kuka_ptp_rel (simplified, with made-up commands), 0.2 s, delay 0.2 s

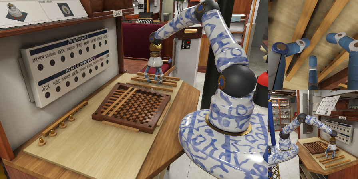R joints 63 47 34 83 -29 58 -111, 460 -360 40, 0 0 -100, 3 100 0, 42, tips 0 -16 147, 31 18 146, -31 17 147. Torso joints 549. Base. Camera 143 677 487, 37 -83 -43, -92 -39 -2

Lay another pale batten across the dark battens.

PTP_REL {A1 -0.01, A2 0.03, A3 0.00, A4 -0.05, A5 -0.01, A6 0.02, A7 -0.01}
GRIP(41.1)
SET_thumb({thumb_x 0.0, thumb_y 4.0, thumb_z 0.0})
SET_index({index_x -1.5, index_y -0.4, index_z 0.8})
